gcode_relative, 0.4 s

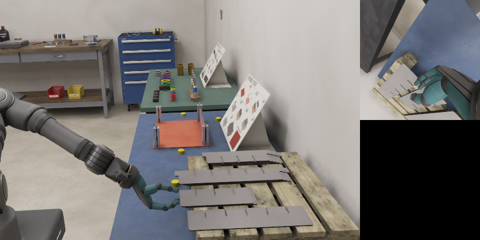R 488 128 941, 100 -2 0, 0 0 -100, 18, tips 12 24 104, 20 55 105, 6 55 105. Base. Camera 483 -742 1444, 3 95 -32, 100 -4 -3

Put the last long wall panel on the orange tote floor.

G91 G1 X6.6 Y0.9 Z-40.7 A0.0 B0.0 C0.0 S17.9
